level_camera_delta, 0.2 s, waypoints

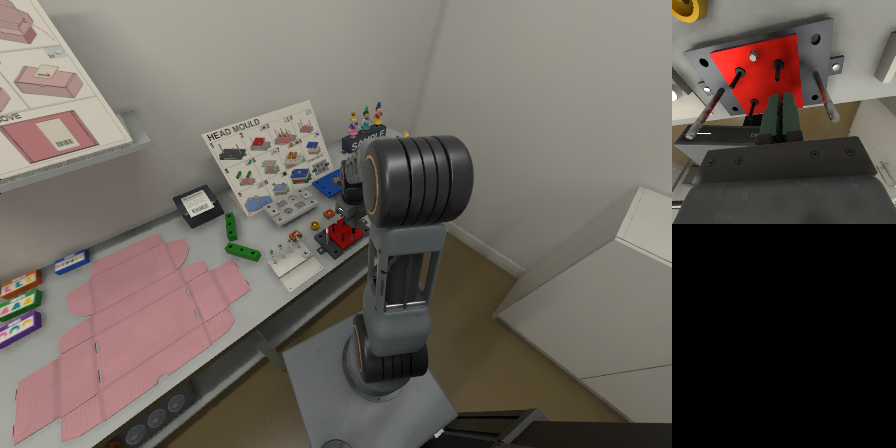R 50 540 480, 0 100 1, 76 0 64, 4. Base. Head -27 49. Camera 611, 0 76 65, 100 0 0

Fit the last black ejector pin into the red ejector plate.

R500505499500500500497
